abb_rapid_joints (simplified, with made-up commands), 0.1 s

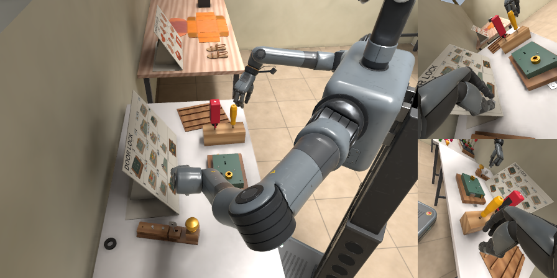R joints 16 53 -22 100 87 -72 -59, 515 -255 144, 1 1 -100, 17 99 1, 24, tips 17 26 124, 25 68 125, 6 67 125, -13 40 67. L joints 12 98 -53 127 58 -12 13, 443 299 159, 5 -4 -100, -76 65 -7, 0, tips 16 -32 124, 24 -52 125, 6 -44 72, -13 -41 65. Torso joints 847. Base. Camera 22 803 1005, 40 -61 -69, -84 -54 -1
T_ROB_R: MoveAbsJ [16.4,53.0,-21.7,99.7,86.7,-72.1,-58.8], v10, fine, tool0;
T_ROB_R: g_MoveTo 24.4;
T_ROB_R: Set_thumb [16.9,26.3,123.9];
T_ROB_R: Set_index [25.4,67.5,125.1];
T_ROB_R: Set_middle [5.6,66.9,124.8];
T_ROB_R: Set_ring [-13.1,39.9,66.6];
T_ROB_L: MoveAbsJ [12.1,97.7,-53.0,127.5,58.3,-12.3,12.6], v10, fine, tool0;
T_ROB_L: g_MoveTo 0.0;
T_ROB_L: Set_thumb [16.0,-32.0,124.2];
T_ROB_L: Set_index [23.9,-51.7,125.2];
T_ROB_L: Set_middle [5.6,-43.5,72.2];
T_ROB_L: Set_ring [-13.2,-40.7,64.8];
Set_torso [847.3];
Set_base [0.0,0.0,0.0];

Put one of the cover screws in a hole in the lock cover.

T_ROB_R: MoveAbsJ [16.4,53.0,-21.7,99.8,86.7,-72.0,-58.7], v10, fine, tool0;
T_ROB_R: g_MoveTo 24.6;
T_ROB_R: Set_thumb [16.7,25.5,124.0];
T_ROB_R: Set_index [25.5,67.3,125.0];
T_ROB_R: Set_middle [5.6,66.9,124.7];
T_ROB_R: Set_ring [-13.1,39.9,66.7];
T_ROB_L: MoveAbsJ [1.7,89.3,-42.8,131.0,40.5,-21.1,25.6], v500, fine, tool0;
T_ROB_L: Set_thumb [16.7,-37.3,123.7];
T_ROB_L: Set_index [24.2,-52.0,124.2];
T_ROB_L: Set_middle [5.6,-43.5,72.5];
T_ROB_L: Set_ring [-13.1,-40.8,64.7];
